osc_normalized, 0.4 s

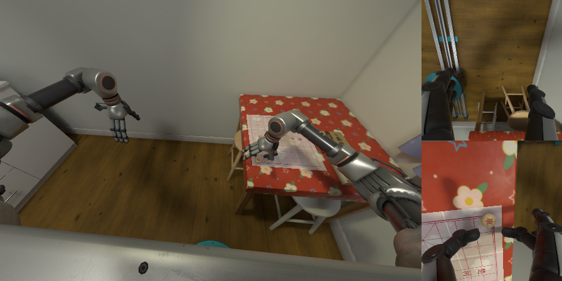R 549 -208 44, 0 10 -99, 0 99 10, 34, tips 0 -28 128, 23 79 145, 0 24 130, -23 81 144. L 574 435 173, 0 0 -100, 100 -7 0, 126, tips 0 76 145, 23 -74 147, 0 -74 147, -23 -74 147. Base. Head 5 50. Camera 127 7 651, 64 6 -77, 9 -100 0

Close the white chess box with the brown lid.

[-0.089, 0.273, 0.385, 0.188, -0.001, -0.003, 0.34, 0.000, -0.007, 0.008, 0.000, 0.119, -0.071, 0.000, 0.025, 0.002, 0.000, 0.104, -0.066, 0.005, 0.532, -0.160, 0.000, 0.000, 0.000, -1.00, 0.000, 0.000, 0.000, 0.000, 0.000, 0.000, 0.000, 0.000, 0.000, 0.000, 0.000, 0.000, 0.000, 0.000, 0.000, 0.000, 0.000]
